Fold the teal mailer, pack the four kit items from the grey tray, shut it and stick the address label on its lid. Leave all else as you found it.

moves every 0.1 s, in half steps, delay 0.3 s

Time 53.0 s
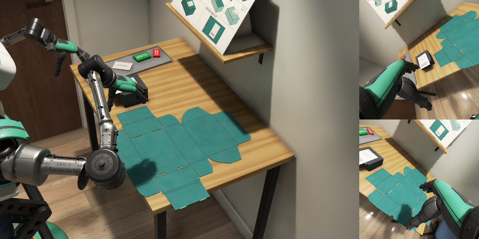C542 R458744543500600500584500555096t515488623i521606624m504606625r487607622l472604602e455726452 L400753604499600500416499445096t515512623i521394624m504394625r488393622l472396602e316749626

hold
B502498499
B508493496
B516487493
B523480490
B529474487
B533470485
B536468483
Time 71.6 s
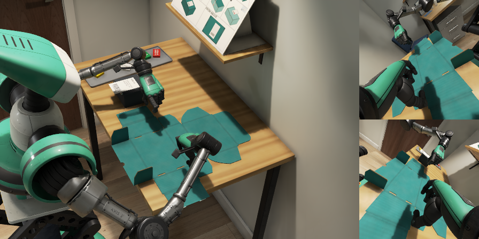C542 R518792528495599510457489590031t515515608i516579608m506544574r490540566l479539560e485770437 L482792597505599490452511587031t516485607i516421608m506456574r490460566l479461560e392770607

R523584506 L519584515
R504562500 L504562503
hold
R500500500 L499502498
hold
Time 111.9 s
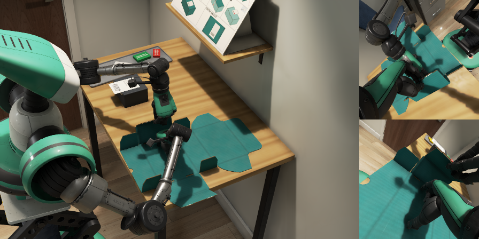C542 R491811550501600500457500590068t516490623i515602625m506544574r490540566l479539559e481777451 L481780570483592536460461583000t516461623i525448624m505448625r490457556l478459551e411756607

L483504547466500486500t500503499i500496500m500496500
Ri501490502 L483498547468500485500t500504500i500496500m500495500r500501502l500501502
L483480542470500486500t500509500i499491500m501490500r500501504l500501503
L491466536474500488500t500508501i499491501m501491500r500503504
L522462527t500506501i499493501r500501506l501501505
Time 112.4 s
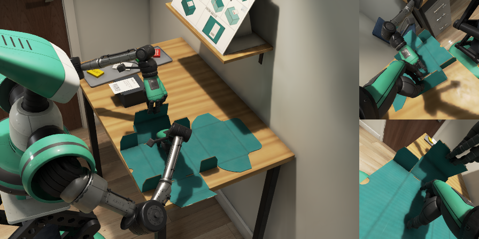C542 R491811550501600501457500590068t516490623i516601625m506544574r490540566l479539559e481777451 L476781581496600508457491590006t515464623i525444625m505444625r490457556l478459551e393760612

L558468518498500501500t500502501r500500504
L586480510506500504500i499499500m501499500r500500504l500500503
L596494508509500504500l500500502
L597504505509500504500r500500502
L593514502507500505500r500500502
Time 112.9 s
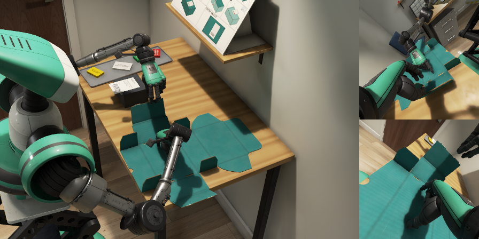C542 R491811550501600501457500590068t515490623i515601625m506544574r490540566l479539559e481777451 L481773588503600494457507590024t515473624i524434625m506434625r490459563l479460557e400758611

Rt500502500 L580538495503500510500l500501501
L567564486498500514500
L556578483494500514500
Rt500503500 L548576485494500514500
Rt500502500 L531568491
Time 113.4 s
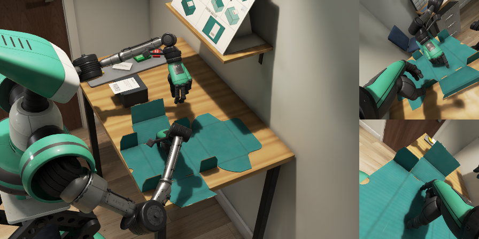C542 R491811550501600501457500590068t516490623i515602625m506544574r490540566l479539559e481777451 L504777588495600498458500591024t515473625i524434625m507433625r490460566l478461559e423751600

L516558496
L505554502
L504548503
L503532501
L503514501
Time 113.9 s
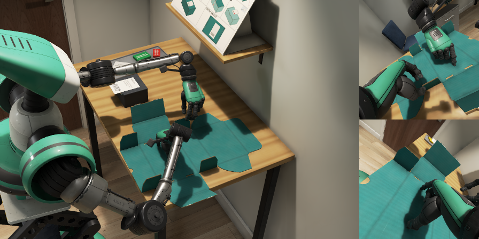C542 R491811550501600500457500590068t516490622i515602625m506544574r490540566l479539559e481777451 L512795585487599494458500591024t515473625i524434625m507433625r490460566l478461560e432750590

hold
hold
hold
hold
hold
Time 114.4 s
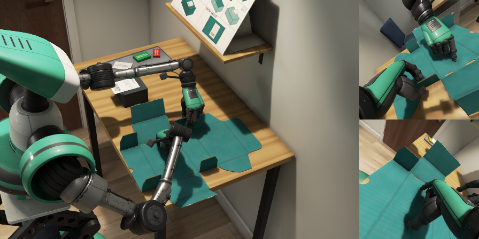C542 R491811550501600500457500590068t516490622i515602625m506544574r490540566l479539559e481777451 L511800585488599494458500591024t515473625i524434625m507433625r490460566l478461560e431751590

hold
Lt500495500i500504500m500504500
Li500505500m500505500
Lt500495500i500505500
Lt500495500i500505500m500505500
Rt499503501 Lt500495500i500505500m500505500
Lt500495500i500505500m500505500
Lt500495500i500505500m500505500
Lt500495500i500506500m500505500
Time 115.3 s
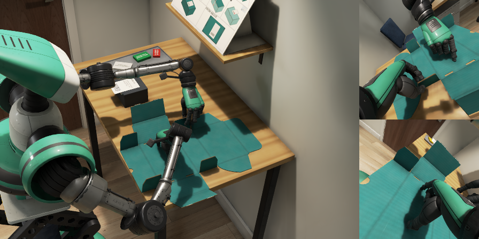C542 R491811550501600500457500590069t516490622i515602625m506544574r490540566l479539559e481777451 L511800585488599494458500591009t515465625i524441626m507441625r490460566l478461560e431751590

Lt500495500i500505500m500505500
Lt500496498i500502499m500501499
L503502501t501485494i498506497m499505497r500500498l501499498
Lt503475488i497511494m499509494r500500497
Ri501489502 L501498497501500497500t503472487i496514494m499512493r500500497l501499497
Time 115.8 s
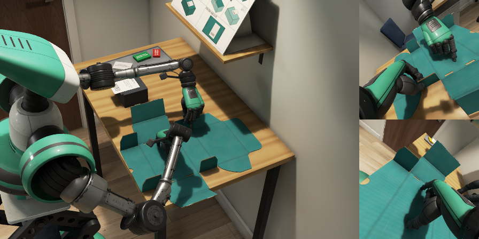C542 R491811550501600500457500591068t515490623i515602625m506544574r490540566l479539559e481777451 L511800585488599494458500591000t515462625i524447626m507446626r490460566l478461560e431751590

L490490489504498491500r500500497e462528535
L478484484506498486500t503474488i497514494r500500497l500500498e439538548
Rt499502500 L470482481508500480500r500500497l500500498
L468486480510500479500r500500497l500500498
L465490480509500478500
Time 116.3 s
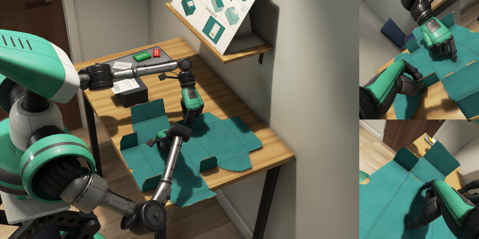C542 R491811550501600500457500590068t516490623i515602624m506544574r490540566l479539559e481777451 L510799584492600497457500590000t515459624i522447626m508447624r490460562l479460556e424756596

L461494481509502478500r500499497l500499498
Ri500489503 L459500480511502477500
L461506480511500477500
L461514480511500477500t506474487m498511495r499499498l500499498
L461520481511502477500
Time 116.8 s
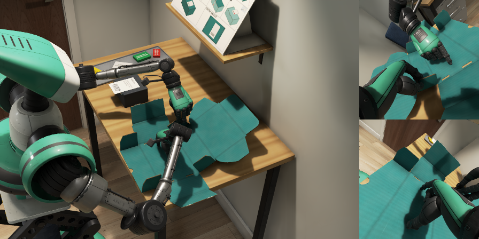C542 R491811550501600500457500590068t516490623i516602624m506544574r490540566l479539559e481777451 L502794580514599507457500590000t514459624i524447625m508447624r490459558l479459553e406764605

L462524483512502474500
L465530484512500474500m497510495r500498499
L466534486512500474500
L469536487512502476500
L471538488510502479500
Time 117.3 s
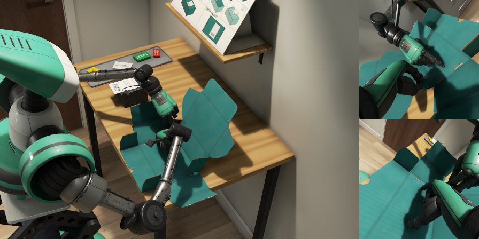C542 R491811550501600500457500590068t515490623i515602625m506544574r490540566l479539559e481777451 L493795575539590519457500590000t514459624i524447626m508448624r490458556l478458551e386769609

Ri502490502 L479536490506500486500t507474488i496515493m500510496
L489526496504500494500
Rt500502500
hold
Rt500502500
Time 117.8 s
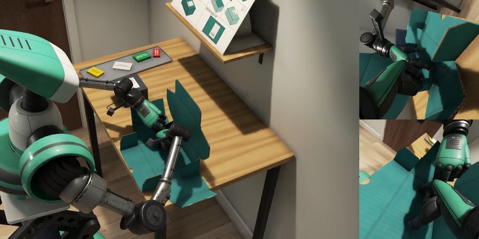C542 R491811550501600500457500590068t515490623i515602625m506544574r490540566l479539559e481777451 L486801572557578526457501590000t513459623i521446626m506447624r490457555l478458551e373770610

hold
L507508505497500508500
L522494513494500519500
Rm500499500 L535482520489500528500
L541482524485500532500
L541486524486500534500
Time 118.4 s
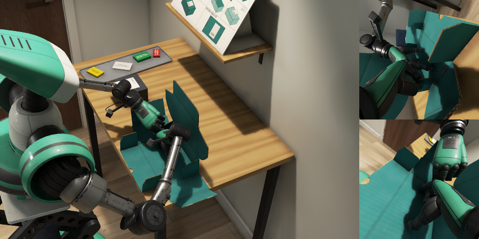C542 R491811550501600500457500590068t515490622i515602624m506544574r490540566l479539559e481777451 L486800572555580525457501590000t513459623i520446626m506447624r490457555l478458551e376769610

L541488524486498534500i500516493m499511494
Rt501502501m500501500 L536492518488498529500t505484494i500511495m499507496
Ri502489503 L522498512492500515500t500497499i499502499m500501499
Lt499500500i497499500m500499500
Lt499501500i499498500m500499500
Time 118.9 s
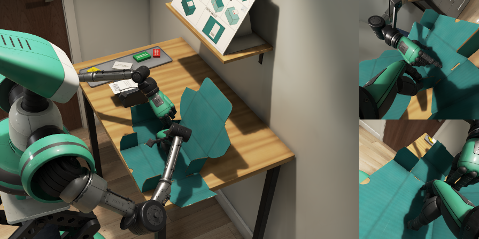C542 R491811550501600500457500590068t515490622i515602624m506543574r490540566l479539559e481777451 L495795576530594514457500590000t514459623i523447625m507447625r490457555l478458551e395767608

L503502501t500501500i499498500m500498500
Lt500502500i499497500m500498500
Rt500502500 Lt501508500i500493500m500492500r500502502l500501502
Rt500503500 Lt502510500i501491500m500491500r500501504l500501503
Rt500502500 Lr500502507l501502506
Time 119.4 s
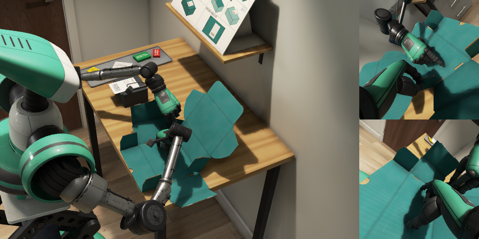C542 R491811550501600500457500590068t516490623i516602625m506544574r490540566l479539559e481777451 L496795577527596512457500590003t513462624i520443625m507444625r490457555l478458551e396767608

Li502496500r500501506
Ri501489502 Li503499500r500501503l500500503
Lr500500502l500500502
Lr500500502l500500502
hold
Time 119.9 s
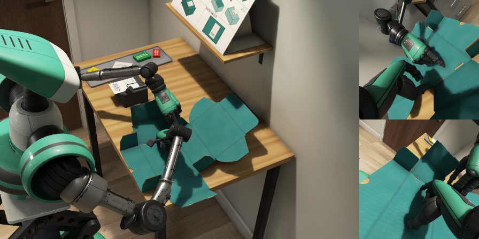C542 R491811550501600500457500590068t516490622i516602625m506544574r490540566l479539559e481777451 L496795577527596512457500590021t515471624i522435625m507435625r490459563l479461557e396767608

Lr500500502
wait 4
Ri500489502
hold
Rt501502500 L495492498t500501500i500499500m500499500
Ri501489503 L475460490
L452438480499500503500
L428452469497500508500
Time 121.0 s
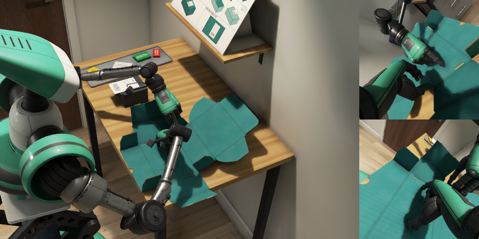C542 R491811550501600500457500590069t515490622i515602624m506544574r490540566l479539559e481777451 L496795577527596512457500590022t515472624i524435625m507435625r490459566l478460559e396767608

L413480461494500514500
L406496460492500515500e441486521
L404502461492500515500
L403504459492500515500
L411508462494500514500
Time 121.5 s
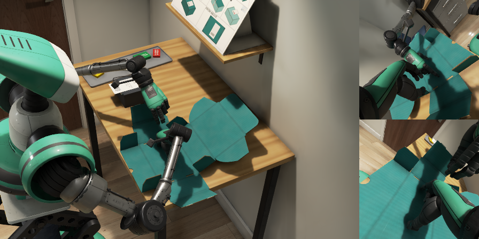C542 R491811550501600500457500590069t516489622i515602625m506544574r490540566l479539559e481777451 L478784569521597510457500590024t515473624i524434625m507434625r490459566l478460559e385763613

L431526470
L454540480
L478548491498502501500
Rt502502500 L494550496501502497500
L500552500502500495500
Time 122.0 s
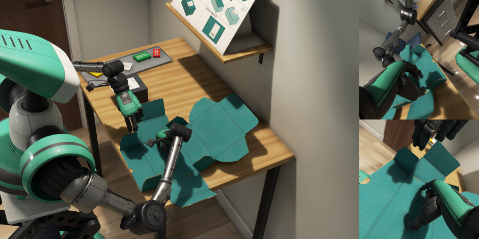C542 R491811550501600500457500590069t516489622i515602625m506544574r490540566l479539559e481777451 L456788559513599506457500590024t515473624i524434625m507434625r490459566l478460559e369759615

Rt502502501 L501546502502500495500
L501526502
hold
hold
L503502501t500497500i500504500m500504500
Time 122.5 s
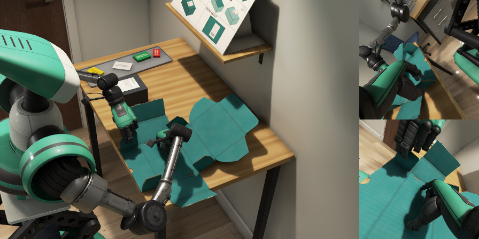C542 R491811550501600501457500590069t516489622i515602625m506544574r490540566l479539559e481777451 L454800558516599507457500590024t515473624i524434625m507434625r490459566l478460559e364760614

Lt500496500i500505500m500505500
Li500505500m500505500
Lt500497500i500505500m500505500
Rt502502500 Lt500497500i500505500m500505500
Lt500497501i500505500m500505500
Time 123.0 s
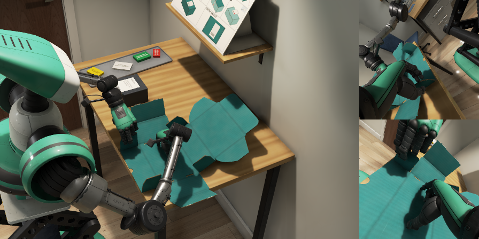C542 R491811550501600500457500590068t516489622i515602625m506544574r490540566l479539559e481777451 L454800558516598507457500590016t515469624i524438625m507439625r490459566l478460559e364760614

Lt500497501i500506500m500506500
Lt500496500i500506500m500506500
Lt500494500i500505500
Rt503502500 Lt500494500
Lt501493498i499504498m499504498
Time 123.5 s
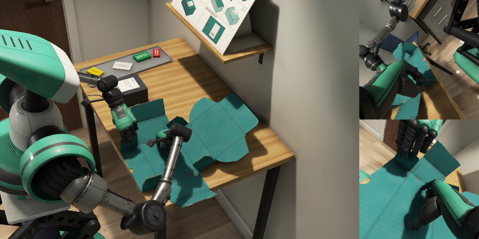C542 R491811550501600500457500590069t516489622i515602625m506544574r490540566l479539559e481777451 L454800558516598507457500590003t515465625i524446626m507447626r490459566l478460559e364760614

Rt503502501 Lt502483493i498509496m499509495r500500497l501500498
Lt503474488i496513494m498514492
Lt503473487i496514494r500500497l501500497
L505498502t503472487i496515494m497514492r500500497
L516488501l500500498
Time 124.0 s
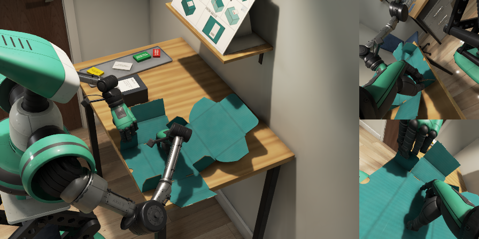C542 R491811550501600501457500590069t516489622i515601625m506544574r490540566l479539559e481777451 L454800558516598507457500590000t515462624i524449625m508449625r490459564l479460558e364760614

L529482503r500500497l500500498
L535480507i494513494r500500497l500500498
L535482512
L537484515r500499497l500499498
L539486519
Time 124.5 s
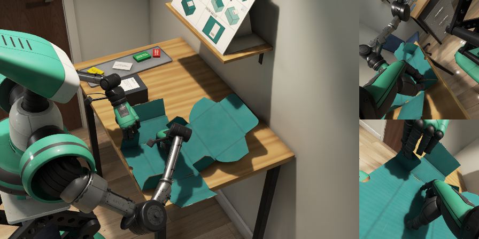C542 R491811550501600500457500590068t516490623i515602625m506544574r490540566l479539559e481777451 L458797559515599507457500590000t516462624i525450625m508450625r490460560l479460554e369763614

L540490518
L540494518500498500500r499499499l500499499
L541500520499498503500
L541504520498500505500
L542508521495500512500t501472487m497515491r500499499
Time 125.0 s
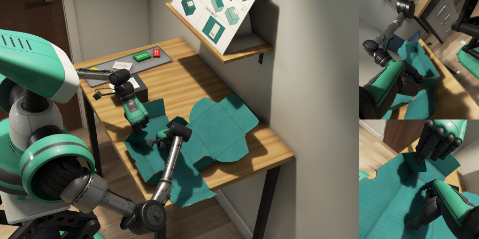C542 R491811550501600500457500590068t516490623i515602625m506544574r490540566l479539559e481777451 L466795562514599507457500590000t517462624i523450625m508449626r490459557l478459552e377765613

L542514521493500517500
L541518520492500520500
L538520517492498520500
L535524516493498517500
L532522515495500512500
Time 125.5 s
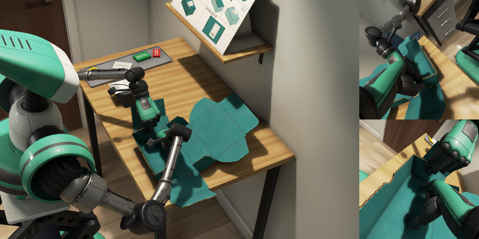C542 R491811550501600500457500590068t516490623i515602625m506544574r490540566l479539559e481777451 L474797566501600501458500591000t516462624i523450625m506449626r490458556l478458551e389767610

Ri502490502 L521514510t500472487i498511495
L512506505
hold
hold
L507504505500498500500
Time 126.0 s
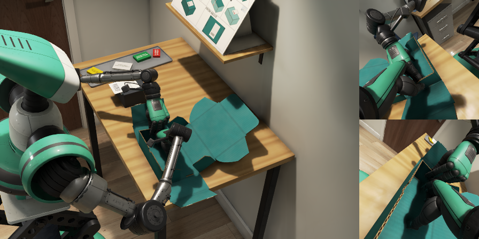C542 R491811550501600500457500590068t516490623i515602625m506544574r490540566l479539559e481777451 L479801568492600496458500591000t517462624i525450625m506449626r490458556l478458551e396768607

hold
Ri503489503
Lt498472487
R503516492
R505480484
R509442473
R513412469500500500500t498499501i501500500
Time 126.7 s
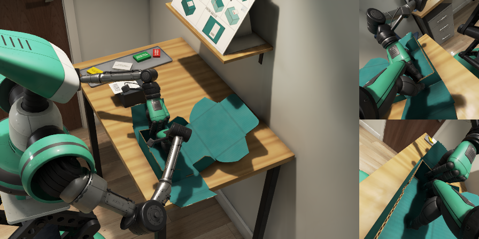C542 R491811549501600499457501590067t517491623i515601625m506544574r490540566l479539559e481777451 L479801568492600496457500590000t516462624i525450625m506449626r490458556l478458551e396768607

R515410459506498499500t497498500i498511497 L499504498
R518424442518498500500t497497500i498513497
R523438426527498500500
R526444418532498502500i499504499
R526450422534496501500
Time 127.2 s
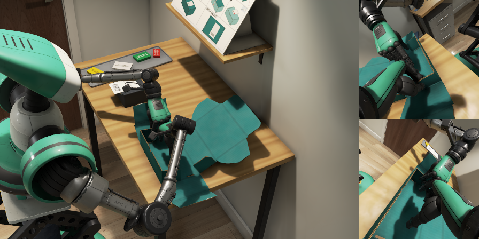C542 R495792540502600505457496590069t516489623i516602625m506544574r490540566l479539559e484772442 L480801569492600496457500590000t516462624i525451625m506449626r490458556l478458551e396768607

R527470437532496502500
R530492453533496503500
R534512469534494505500
R535524480534494505500e469520482
R537530484534494505500
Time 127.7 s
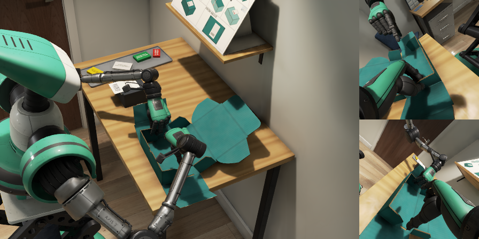C542 R502782523500594535454469583072t515488623i515605624m506544574r490540566l479539559e476772420 L480801569492600496457500590000t516462624i525451625m506449626r490458556l478458551e396768607

R530526485529494503500
R516516492516496501500 Lt498472487
R506506499504500500500
hold
hold
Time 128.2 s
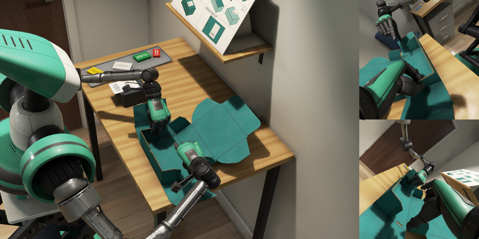C542 R509787519495581558452447570072t515488623i515605624m506544574r490540566l479539559e470778419 L480801569492600496457500590000t516462624i525451625m506449626r490458556l478458551e396768607

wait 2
Rt509506502i501504498m500500502
Rt540530500i503511495m499503521r500498509l500499503
Rt558560485i507527484m498538549r498513539l499502522
Rt547583464i510536474m498592536r493559552l491529543
Rt505586453i509530476m499599506r493601521l482574529 Lt497472487m499516490
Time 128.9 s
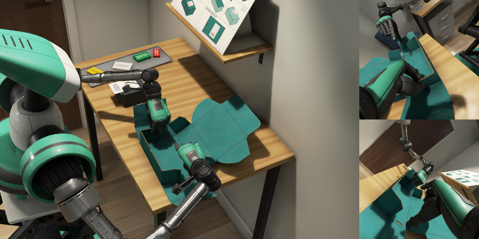C542 R509787519495581558452447570065t530496625i516607623m506543581r490540568l479539560e469778419 L480801569492600496457500590000t516462624i525451625m506449626r490458556l478458551e396768607

Rt482559464r495585495l482578502
Rt478530483i502505494l488551483
Rt488509496i500502497m501509492r500512490l498517487
Rt495503500m500506494r500507493l500505495
R502530499500502500500t497501500i500500499l500503497
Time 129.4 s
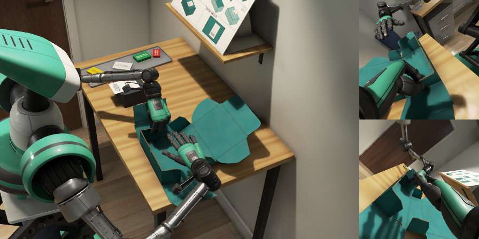C542 R509787519495581558452447570030t561601575i527644597m504647608r483638604l460617591e469778419 L480801569492600496457500590000t515462624i525451625m506449626r490458556l478458551e396768607

R501572497500504500500i500499501l500502498
R501588497500506500500
R502580499
R500560500500502500500
R500542500
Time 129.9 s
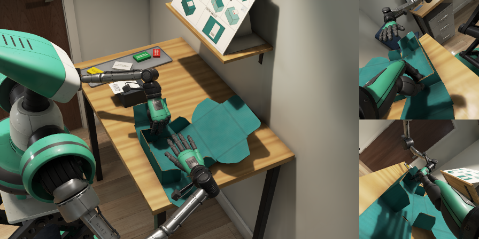C542 R509799519496581558454447571030t555604574i527643597m504653602r483645597l460623585e466781419 L480801569492600496457500590000t515462624i525451625m506449626r490458556l478458551e396768607

R499528503
R498522505
R498518505
R497514504
Rt503498503
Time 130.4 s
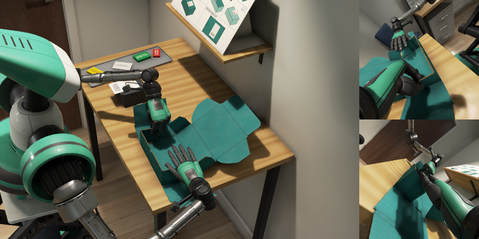C542 R509809520497581558455447571028t553606572i527643597m504653602r483645597l460623585e463784421 L480801569492600496457500590000t515462624i525451625m506449626r490458556l478458551e396768607

Rt504497503
Rt503497504 Lt498475489i496510496m498514492
Rt504496504 Lt499488496i498504498m499507496
Rt505496505 Lt500501500i501500500m499500500
Rt505495505 Lt500501500i501499500m499499500
Rt505495505 Lt500501500i500498500m500498500
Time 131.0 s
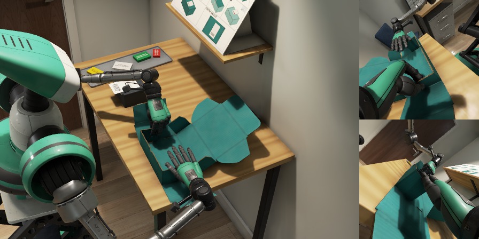C542 R509809520496581558455446571027t553606571i527643597m504653602r483645597l460623585e463784421 L480801569492600496457500590000t515462624i524451625m508449626r490458556l478458551e396768607

Rt504495505 Lt500501500i500497500m500498500
Rt502496506 Lt500503500i500496500m500496500
Rt501496506 Lt500509499i500488500m500489499r500500503l500501502
Rt502496506 Li500488500m500488499r500501504l501502505
Rt504495506 Lt500504500i499491500m500492500r500502507l500501504
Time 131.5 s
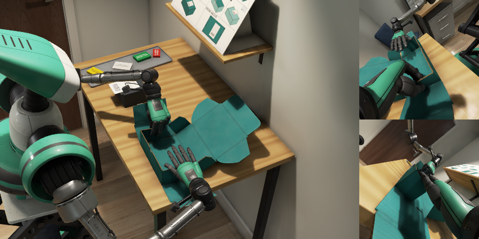C542 R509809520495581559455446571029t556604573i527643597m504653602r483645597l460623585e463784421 L480802569492600496457500590004t515466625i525447625m506446626r490458556l478458551e396768607

Li499496500r500500504
Rt505496504 Lr500500503l500500502
L503498501r500500502
L504472503r500500502
Rt505495505 L506434504r500500502l500500502
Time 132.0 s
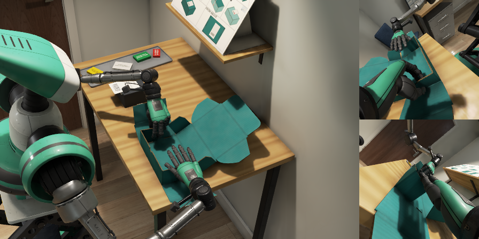C542 R509809520495581559455446571029t555605574i527643597m504653602r483645597l460623585e463784421 L480802569492600496457500590022t515472625i524435625m506435626r490459563l478460557e396768607

Rt506494506 L524424512502502495500
L549438522505502488500r500501501
Rt505494505 L568462533508502485500r500501501l501501501
Rt506495504 L581478540509504482500
Rt507494505 L583488541510504479500
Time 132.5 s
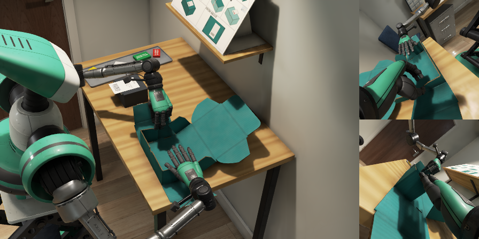C542 R509809520495581558455446571029t555604574i527643597m504653602r483645597l460623585e463784421 L485788571496600498458500591022t515472625i524435625m506435626r490459565l478460559e401764607

Rt506494505 L581494540510504479500
Rt506493506 L559512528
L532534515502500499500
L512548505498500505500
Rt509494504 L504552503496500506500
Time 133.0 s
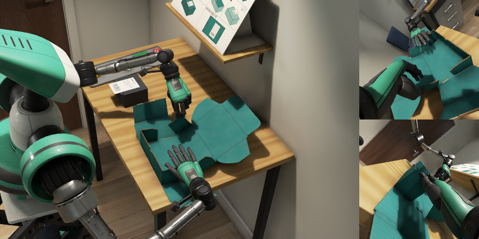C542 R509809520495581558456446571029t554604575i527643597m504653602r483645597l460623585e463784421 L505785581511599505461500592022t515472625i524435625m506435626r490460566l479461560e414759603

Rt509494504 L503538501
L503516501
Rt506494505
L500500500501500502500
hold
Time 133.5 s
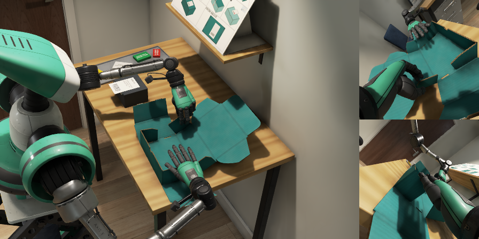C542 R509809520495581558456446572030t556604574i527643597m504653602r483645597l460623585e464784421 L506795582508600503460500592022t515472625i524435625m506435626r490460566l479461560e415761601

Rt507494504 Lt500498500m500502500
Lt500494500i500504500m500506500
Rt507494504
Lt500495500i500505500m500506500
Rt508494504 Lt500495500i500505500m500506500
Rt509494504 Lt500495500i500505500m500506500
